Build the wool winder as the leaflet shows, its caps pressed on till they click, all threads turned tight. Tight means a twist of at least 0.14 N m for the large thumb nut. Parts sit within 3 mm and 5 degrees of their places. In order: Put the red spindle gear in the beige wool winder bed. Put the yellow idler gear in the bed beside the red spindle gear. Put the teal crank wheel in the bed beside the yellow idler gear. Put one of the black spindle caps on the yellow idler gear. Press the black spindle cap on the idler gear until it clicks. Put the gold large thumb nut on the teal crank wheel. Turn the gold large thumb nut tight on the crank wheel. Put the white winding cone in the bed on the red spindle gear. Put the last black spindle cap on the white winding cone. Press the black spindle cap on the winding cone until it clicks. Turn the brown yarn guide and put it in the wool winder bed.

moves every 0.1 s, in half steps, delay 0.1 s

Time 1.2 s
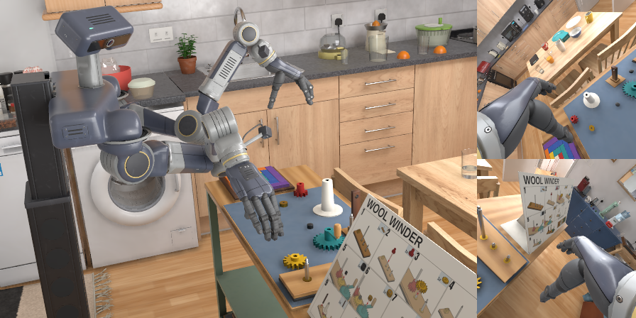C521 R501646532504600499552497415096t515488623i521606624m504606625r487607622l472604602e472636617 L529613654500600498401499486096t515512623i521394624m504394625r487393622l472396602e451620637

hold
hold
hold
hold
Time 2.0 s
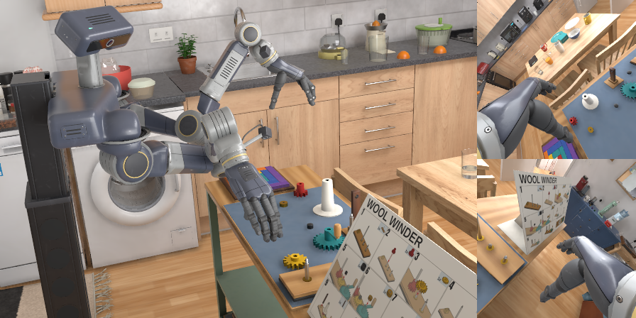C521 R500646532504600499552497414096t515488623i521606624m504606625r487607622l472604602e473636615 L529613654500600498401499486096t515512623i521394624m504394625r487393622l472396602e452620636

hold
R497502500
L497496503500498497500
L498486509495496493500e519488539
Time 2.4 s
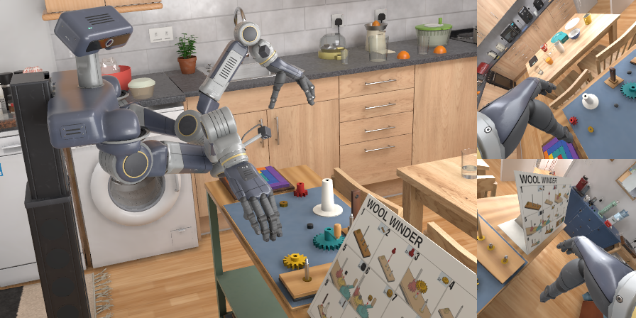C521 R500646532504600499552497414096t515488623i521606624m504606625r487607622l472604602e472637615 L529613654500600498401500486096t515512623i521394624m504394625r487393622l472396602e452620636

L500470516492494488500e522490549
L505458522490492481500e525488557
L508446525488490477500e526486563
L507436526485488474500e527484571
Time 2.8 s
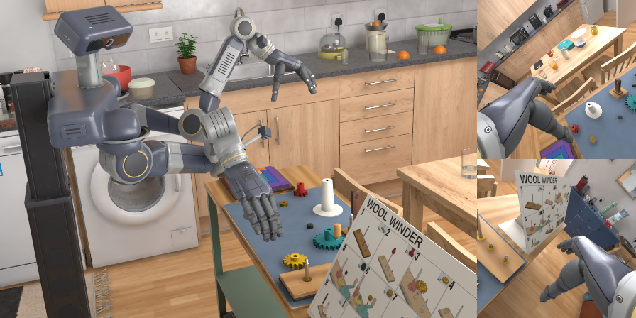C521 R500646532504600499552497414096t515488623i521606624m504606625r487607622l472604602e472636615 L531605657511599491402510481096t515512623i521394624m504394625r487393622l472396602e454620640

L502424525480490471500e525486577
Re492512504 L498416522480492468500e522486583
L492414516480494468500e520488586
L485414509480496468500e516490591
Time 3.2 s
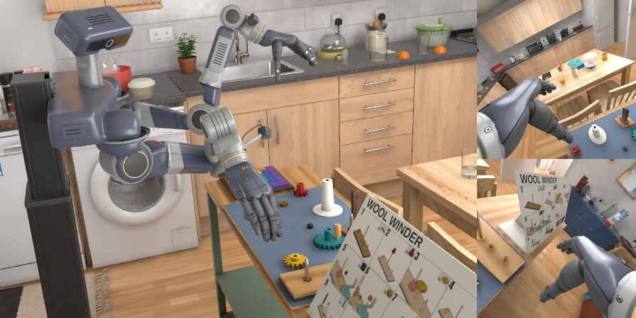C521 R500646532504600499552497414096t515488623i521606624m504606625r487607622l472604602e472636615 L533585661537590478409530470096t515512623i521394624m504394625r487393622l472396602e459618656

L477418499480500471500e511488594
L473430488482506475500e504492596
L468446476482510480500e497498598
L464466468483512486500e492496595
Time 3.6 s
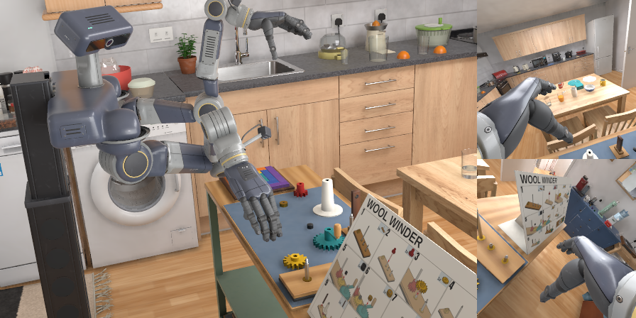C521 R500646532504600499552497414096t515488623i521606624m504606625r487607622l472604602e472636615 L530571660552579467415542468096t515512623i521394624m504394625r487393622l472396602e461616671

L464484462484514494500e486496589
L462506458485516503500e481496586
L463524459485516509500e477498582
L464540462487514515500e474502572
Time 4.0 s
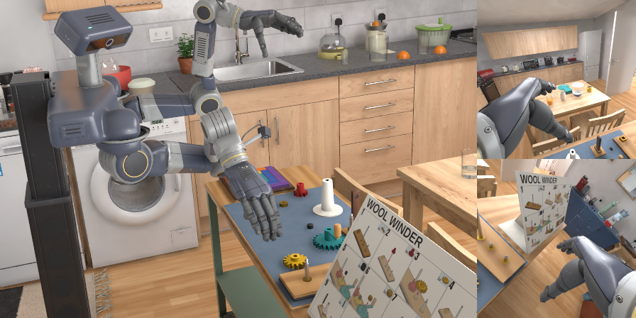C521 R500646532504600499552497414096t515488623i521606624m504606625r487607622l472604602e472636615 L522570650548574453412539472096t515512623i521394624m504394625r487393622l472396602e456613695

L464554468488512521500e473504564
L466560475487510525500e470500561
L467564480488506527500e471504554
R494500498 L469562485488504527500e476508542
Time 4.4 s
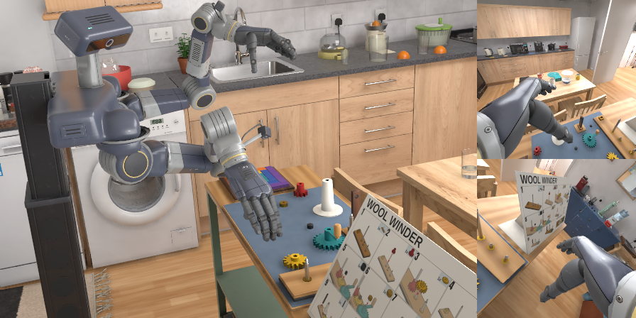C521 R500646532504600499552497414096t515488623i521606624m504606625r487607622l472604602e472636615 L516581645534576444406523474096t515512623i521394624m504394625r487393622l472396602e451611706

L472556490490502525500e480504530
L475548495492502522500e485506521
L480536496496500517500e491510514
L485522496497500513500e499506502
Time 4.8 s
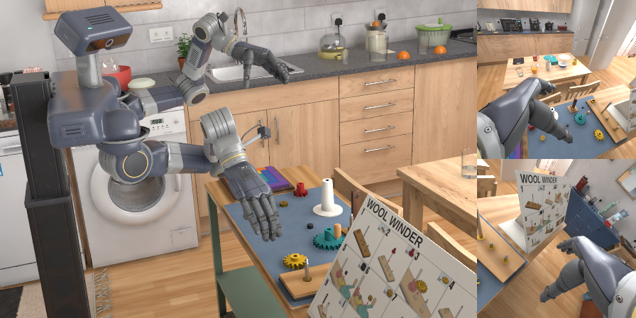C521 R500646533504600499552497414096t515488623i521606624m504606625r487607622l472604602e472637615 L511593643520577439403504474096t515512623i521394624m504394625r487393622l472396602e445610715

L490512497e503508497
hold
hold
L494500498
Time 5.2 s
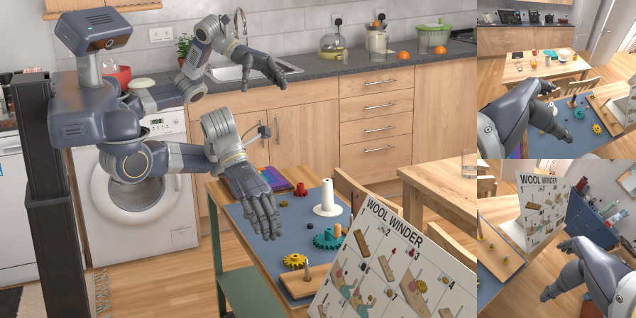C521 R500646533504600499552497414096t515488623i521606624m504606625r487607622l472604602e472636615 L509596643516577438403500474096t515512623i521394624m504394625r487393622l472396602e443609717

hold
R499496502t500506501i500494501m500493500r500493500l500495503
R503486515501500498500t500512501i500488501m500488500r500488500l500491505
R512478536504498495500t500512501i500487501m500488500r500488500l500491504
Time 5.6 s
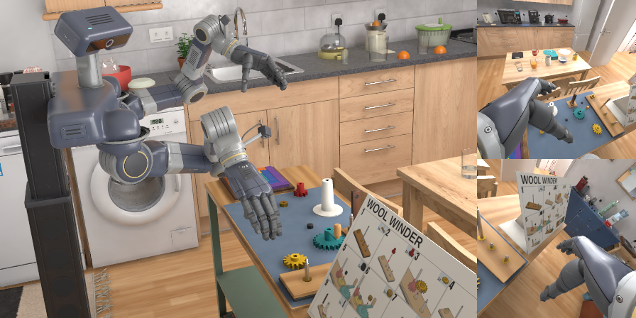C521 R500645533504600499551497414095t515491624i521601625m504602625r488603622l472602604e472637616 L509596643516577438403500474096t515512623i521394624m504394625r487393622l472396602e443609717

R522480562509494486500t500512500i500488500m500488500r500488500l501490504
R529486581515492479500t500512500i500489500m500488500r500488500l501492503
R531492585518492476500t500512500i500489500m500488500r500488500l500489502
R529496581519492474500t500503500i500499500m500499500r500494500l500494501
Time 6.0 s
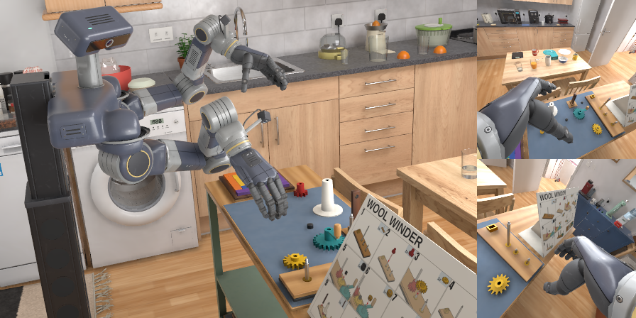C521 R507642549516599507555498416063t515507624i521585626m504586625r488586622l473590609e466636623 L509596643516577438403500474096t515512623i521394624m504394625r487393622l472396602e443609717

R528500580520490472500t500509500i500497500m500499500r500495500l500494500e442518535
R527504577522490474500t500503500i500496500m500496500
R530506577523490472500t500503500i500495500m500495500
R530508579522490474500i500499500m500499500
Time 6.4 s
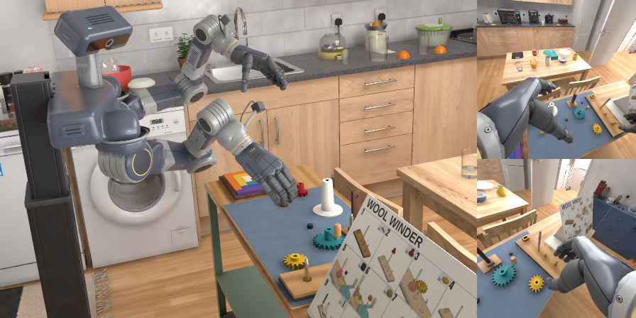C521 R516642570536589526561498421050t515515624i521579626m504581625r488580622l473582610e450640633 L509596643516577438403500474096t515512623i521394624m504394625r487393622l472396602e443609717

R531512582522490477500t500509499i500496499m500499499
R530514577519492480500t500502500i500498500m500499500
R523512557514496486500t500499500i500501500m500498500e463524504
R512512536508498491500i500502500e480512499
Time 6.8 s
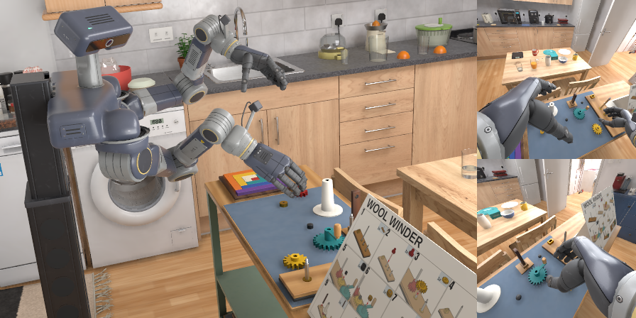C521 R523644587547579541566500424046t515518624i521578625m504580625r488580622l473581610e436647635 L509596643516577438403500474096t515512623i521394624m504394625r487393622l472396602e443609717

R504508517504498495500e498510496
R500506503
hold
hold
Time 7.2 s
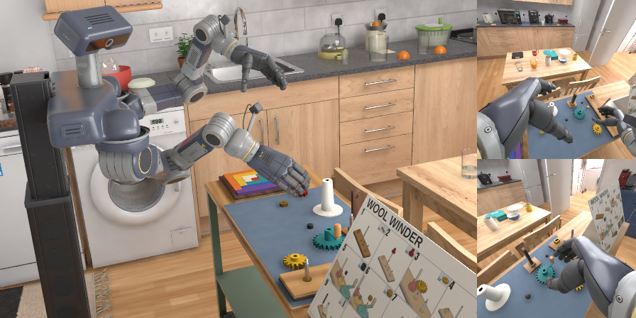C521 R524646590548577542566500425049t515515624i521579625m504579625r488580622l473581610e434648635 L509596643516577438403500474096t515512623i521394624m504394625r487393622l472396602e443609717

R497500497
hold
R497498497
R500492500503500497500
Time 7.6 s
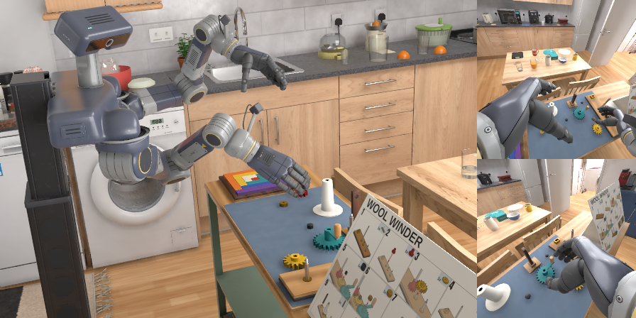C521 R524646590548577542566500425049t515515624i521579625m504579625r488580622l473581610e433648635 L509596643516577438403500474096t515512623i521394624m504394625r487393622l472396602e443609717

R507480504506500492500
R516462508509498489500e535498492
R524444515513496485500e546496488
R529428519515496479500e548494485
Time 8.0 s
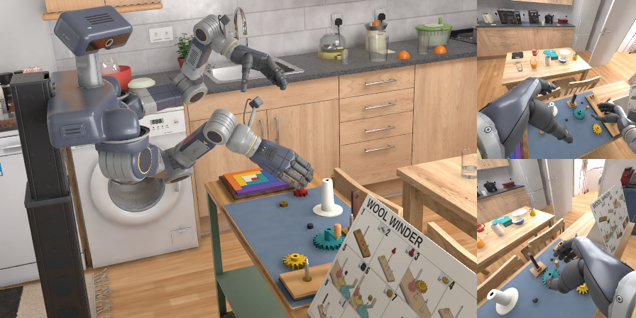C521 R529638593553570548567500426049t515515624i521579625m504579625r488580622l473581609e438647635 L509596643516577438403500474096t515512623i521394624m504394625r487393622l472396602e443609717

R531410523519494474500e554488485
R530392527521492471500e561486480
R527374530523490469500e567484475
R521362531521488468500e571484468
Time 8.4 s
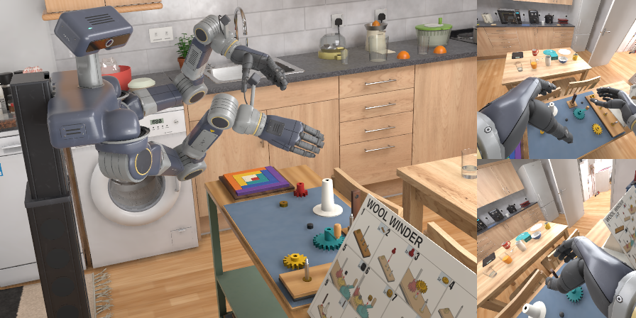C521 R536614600562549561571496430049t515515624i521579625m504579625r488580622l473581609e448643632 L509596643516577438403500474096t515512623i521394624m504394625r487393622l472396602e443609717

R510354532518486466500e573486462
R499350536516482464500e574486454
R488350540514478467500e576482449
R477356546510476469500e573482443
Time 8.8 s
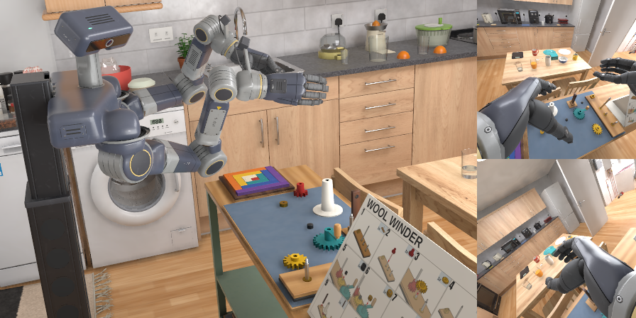C521 R538584608564527572577487437049t515515624i521579625m504579625r488580622l473581609e459639627 L509596643516577438403500474096t515512623i521394624m504394625r487393622l472396602e443609717

R468370551502476473500e570484434
R463390555497476479500e567484428
R462414559491478485500e562484422
R466440560486480491500e556488416
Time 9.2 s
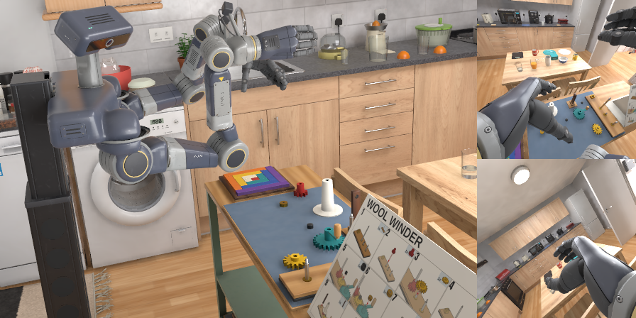C521 R531556622553518583584472453049t515515624i521579625m504579625r488580622l473581609e478629610 L509596643516577438403500474096t515512623i521394624m504394625r487393622l472396602e443609717

R473466558480482499500e551484410
R484494554478486508500e545486405
R496518543477492512500e535486407
R509536530476498519500e527488411
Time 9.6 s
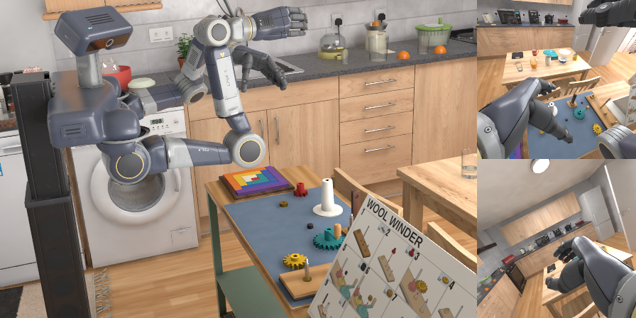C521 R528554634544534583589469466049t515515624i521579625m504579625r488580622l473581609e488621591 L509596643517577438403500474096t515512623i521394624m504394625r487393622l472396602e443609717

R520552517475504524500e520484413
R528562500477510525500e515484416
R531568484480514528500e506486420
R533568473481516529500e502484429
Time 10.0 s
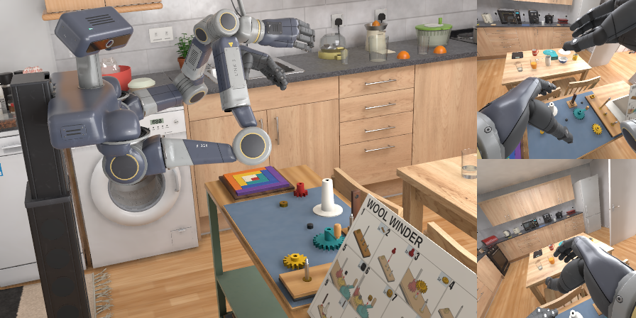C521 R533566635541554574591478465049t515515624i521579625m504579625r488580622l473581609e491616576 L509595643516577438403500474096t515512623i521394624m504394625r487393622l472396602e443609717

R533568463484518529500e497486441
R530562457487520525500e495484449
R526554456489520522500e495486462
R520546457492518519500e496492473
